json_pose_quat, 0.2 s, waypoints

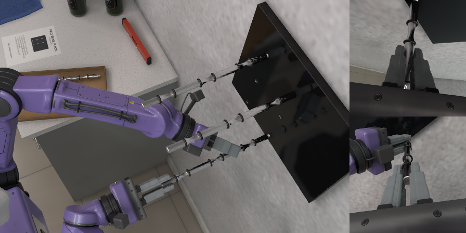R 445 1 1346, 100 0 0, 0 -89 -45, 13. L 625 7 1351, 71 -57 -40, 0 -57 82, 14. Camera 287 -253 2269, 24 39 -89, 89 -44 5
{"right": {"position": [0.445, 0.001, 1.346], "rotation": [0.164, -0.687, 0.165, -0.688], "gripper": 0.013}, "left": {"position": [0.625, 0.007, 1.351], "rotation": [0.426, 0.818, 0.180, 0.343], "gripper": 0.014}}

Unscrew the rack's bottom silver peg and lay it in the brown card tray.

{"right": {"position": [0.444, 0.001, 1.346], "rotation": [-0.065, -0.707, -0.069, -0.701], "gripper": 0.000}, "left": {"position": [0.625, 0.007, 1.350], "rotation": [0.425, 0.819, 0.180, 0.341], "gripper": 0.013}}
